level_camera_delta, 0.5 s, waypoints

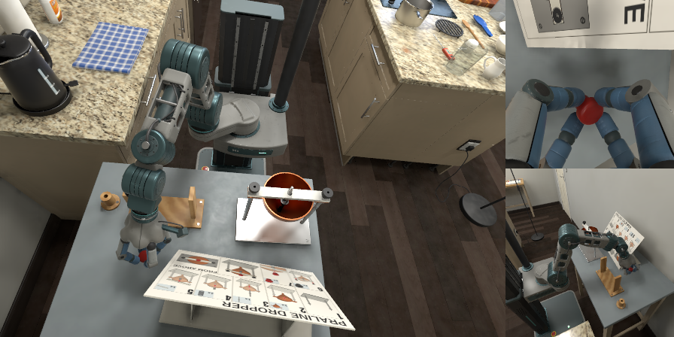R -186 773 165, -10 91 -40, -84 -29 -45, 25, tips 0 -21 156, 21 0 157, 0 23 157, -22 0 156. Base. Camera 846, 12 85 51, 99 -14 0

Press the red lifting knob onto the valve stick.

R580420550500481500486t500513494i477500487m500478488r521500489 B500500500
